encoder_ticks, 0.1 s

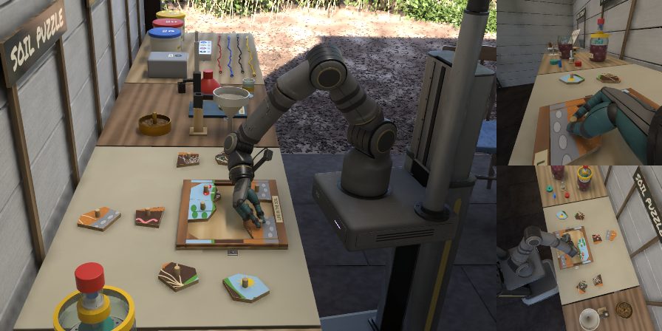R joints -19 33 -31 118 78 76 -88, 392 121 884, -47 52 -71, 74 67 -1, 3, tips 13 28 105, 13 48 107, 6 38 52. Torso joints 521. Base. Camera 693 1216 1630, -21 -86 -46, -97 22 3
1827,2429,1696,3395,2938,2907,1042,3,13,28,105,13,48,107,6,38,52,521,0,0,2048

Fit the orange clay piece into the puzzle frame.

1814,2435,1682,3396,2946,2913,1038,2,13,27,105,13,49,107,6,38,53,521,0,0,2048
